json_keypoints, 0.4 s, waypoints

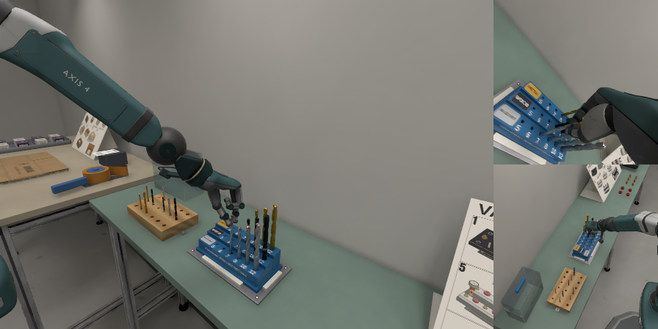R 455 -367 142, -5 -27 -96, 90 -43 7, 0, tips 15 39 125, 16 56 126, 7 44 66. Base. Camera 15 -613 460, 85 40 -33, 44 -90 2
{"arm": {"points": [460.6, -334.3, 257.8, 446.0, -362.3, 141.6, 464.0, -370.8, 143.1], "thumb": [15.2, 39.1, 124.6], "index": [16.0, 56.5, 126.0], "middle": [6.8, 43.7, 66.4]}, "base": [0.0, 0.0, 0.000]}

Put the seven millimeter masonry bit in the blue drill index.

{"arm": {"points": [462.2, -337.1, 252.5, 447.4, -365.1, 136.3, 465.7, -373.7, 137.8], "thumb": [16.1, 46.7, 122.3], "index": [17.0, 49.8, 123.0], "middle": [6.7, 43.7, 66.2]}, "base": [0.2, 0.0, 0.000]}
